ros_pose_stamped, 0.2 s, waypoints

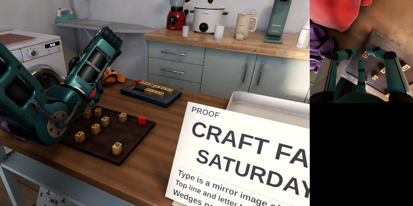R 469 139 54, -1 19 -98, 6 -98 -19, 32, tips 0 -24 153, 21 12 153, -20 12 152. Base. Camera 1 -355 406, 79 39 -47, 45 -89 2
pose: {position: {x: 0.4694, y: 0.1394, z: 0.0540}, orientation: {x: -0.995, y: -0.029, z: 0.004, w: 0.095}}
gripper: {position: 0.0316}
thumb: {thumb_x: 0.0000, thumb_y: -0.0241, thumb_z: 0.1526}
index: {index_x: 0.0213, index_y: 0.0123, index_z: 0.1526}
middle: {middle_x: -0.0204, middle_y: 0.0118, middle_z: 0.1522}
base: {forward: 0.0000, left: 0.0000, turn_left: 0.000}

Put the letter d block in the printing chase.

pose: {position: {x: 0.4696, y: 0.1392, z: 0.0413}, orientation: {x: -0.995, y: -0.029, z: 0.003, w: 0.095}}
thumb: {thumb_x: 0.0000, thumb_y: -0.0234, thumb_z: 0.1525}
index: {index_x: 0.0205, index_y: 0.0119, index_z: 0.1526}
middle: {middle_x: -0.0205, middle_y: 0.0118, middle_z: 0.1520}
base: {forward: 0.0002, left: 0.0000, turn_left: 0.000}
